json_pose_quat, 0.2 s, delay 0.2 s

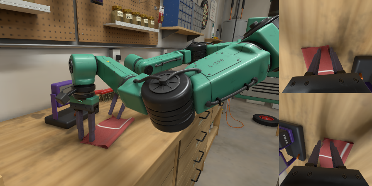R 552 145 925, 26 23 -94, -93 -21 -31, 30. L 511 332 919, 0 0 -100, 97 25 0, 30. Camera 103 660 1207, 52 -81 -27, -84 -54 3
{"right": {"position": [0.552, 0.145, 0.925], "rotation": [0.173, -0.777, 0.605, -0.033], "gripper": 0.030}, "left": {"position": [0.511, 0.332, 0.919], "rotation": [0.001, 0.614, 0.789, -0.001], "gripper": 0.030}}

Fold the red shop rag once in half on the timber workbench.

{"right": {"position": [0.533, 0.127, 0.980], "rotation": [0.136, -0.781, 0.609, -0.026], "gripper": 0.037}, "left": {"position": [0.504, 0.331, 0.974], "gripper": 0.044}}
